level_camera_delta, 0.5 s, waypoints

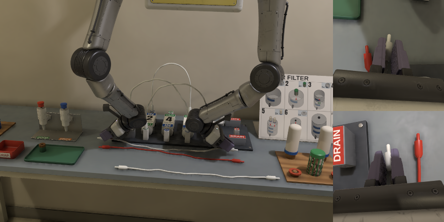R 266 645 1212, 80 59 -6, -7 0 -100, 12. L -241 643 1279, -79 59 17, 22 0 98, 13. Base. Camera 678, 1 38 92, 100 -2 0

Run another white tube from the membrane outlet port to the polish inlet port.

R530408535503493554488 L527403461497466456487 B500500500
